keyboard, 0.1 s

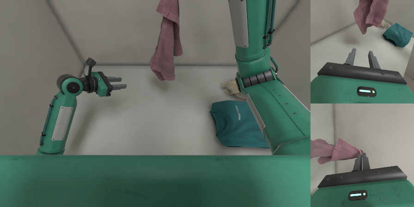R 65 125 510, -39 43 82, -18 -90 39, 4. L -158 475 416, 71 50 49, 57 0 -82, 40. Base. Head 0 57. Camera 1597, 0 84 54, 100 0 0

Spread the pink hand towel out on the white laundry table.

R> x4
